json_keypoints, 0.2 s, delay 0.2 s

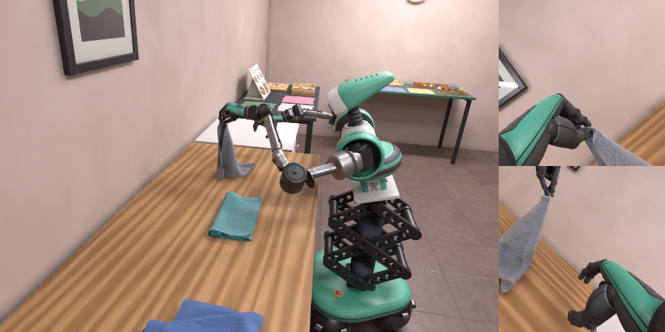R 563 -209 946, 49 13 -86, 83 22 51, 60, tips 15 9 124, 24 84 125, 6 84 125, -10 40 66, -21 39 60. L 694 86 1082, 67 -16 -72, -70 17 -69, 0, tips 15 -36 125, 25 -50 125, 2 -47 125, -10 -43 56, -22 -42 51. Base. Camera 261 1647 1540, 18 -90 -39, -98 -21 3
{"right": {"points": [504.2, -224.2, 1049.0, 530.1, -217.8, 925.3, 596.7, -200.3, 966.1], "thumb": [15.1, 9.3, 124.2], "index": [23.7, 84.3, 125.0], "middle": [6.1, 84.4, 125.1], "ring": [-10.0, 39.9, 66.0], "little": [-21.0, 38.8, 59.8]}, "left": {"points": [613.1, 105.5, 1168.7, 686.5, 88.1, 1074.8, 700.6, 84.6, 1088.6], "thumb": [14.9, -36.5, 125.1], "index": [24.6, -49.7, 125.5], "middle": [2.3, -47.1, 124.7], "ring": [-10.0, -43.3, 55.9], "little": [-21.9, -42.1, 51.1]}, "base": [0.0, 0.0, 0.000]}

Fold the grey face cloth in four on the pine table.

{"right": {"points": [504.1, -224.3, 1049.0, 530.0, -217.8, 925.4, 596.6, -200.4, 966.1], "thumb": [15.1, 9.2, 124.2], "index": [23.7, 84.4, 125.0], "middle": [6.1, 84.6, 125.1], "ring": [-10.1, 40.1, 65.0], "little": [-20.7, 38.7, 59.9]}, "left": {"points": [634.3, 118.9, 1147.4, 705.7, 102.2, 1051.9, 720.1, 98.6, 1065.4], "thumb": [17.6, -60.4, 115.4], "index": [21.0, -39.9, 121.2], "middle": [4.7, -38.6, 119.7], "ring": [-9.8, -43.6, 55.4], "little": [-21.6, -42.0, 51.1]}}
